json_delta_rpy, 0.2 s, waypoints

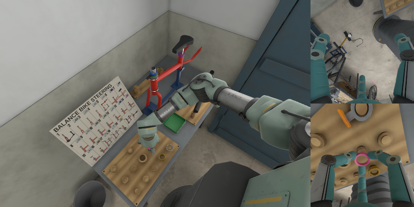R 457 -167 59, 0 0 -100, -90 -43 0, 28, tips 0 -22 145, 19 11 146, -20 10 145. L 408 350 593, 0 0 -100, 0 -100 0, 142, tips 0 82 147, 71 -41 147, -71 -41 147. Base. Camera 246 47 897, 34 -45 -82, -82 -57 -3

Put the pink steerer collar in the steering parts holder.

{"right": {"position": {"x": 0.4, "y": -0.2, "z": -7.3}, "rotation": {"roll": 0.1, "pitch": 0.0, "yaw": 0.0}, "grip": 0.09, "thumb": {"thumb_x": 0.0, "thumb_y": 14.3, "thumb_z": -6.8}, "index": {"index_x": -18.2, "index_y": -10.4, "index_z": -10.3}, "middle": {"middle_x": 17.3, "middle_y": -11.7, "middle_z": -10.0}}, "left": {"rotation": {"roll": 0.1, "pitch": 0.0, "yaw": 0.0}}, "base": {"forward": -0.1, "left": -0.1, "turn_left": 0.0}}
